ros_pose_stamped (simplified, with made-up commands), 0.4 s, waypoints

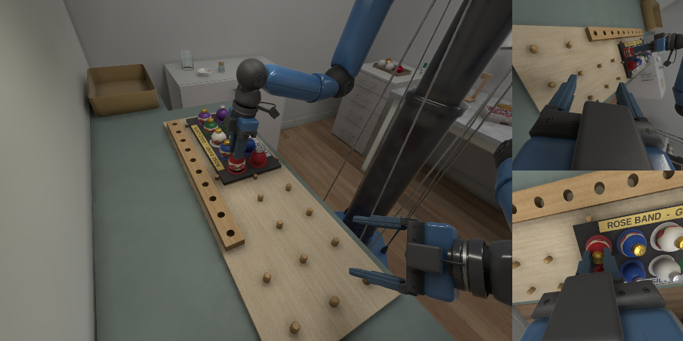R 486 -304 91, 17 -4 -98, -24 -97 0, 23. L 546 110 166, 12 -81 -58, -64 -51 57, 75. Base. Camera 836 130 511, -53 -53 -66, -74 67 7
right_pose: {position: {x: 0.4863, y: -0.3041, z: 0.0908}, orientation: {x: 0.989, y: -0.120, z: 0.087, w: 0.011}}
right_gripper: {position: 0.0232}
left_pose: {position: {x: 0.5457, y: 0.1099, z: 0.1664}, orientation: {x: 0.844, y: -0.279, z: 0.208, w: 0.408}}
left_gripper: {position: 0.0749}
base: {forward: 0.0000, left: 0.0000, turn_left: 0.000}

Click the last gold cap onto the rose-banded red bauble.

right_pose: {position: {x: 0.4866, y: -0.3042, z: 0.0955}, orientation: {x: 0.989, y: -0.119, z: 0.086, w: 0.011}}
right_gripper: {position: 0.0002}
left_pose: {position: {x: 0.5454, y: 0.1100, z: 0.1666}, orientation: {x: 0.844, y: -0.279, z: 0.208, w: 0.408}}
base: {forward: 0.0000, left: -0.0001, turn_left: 0.000}
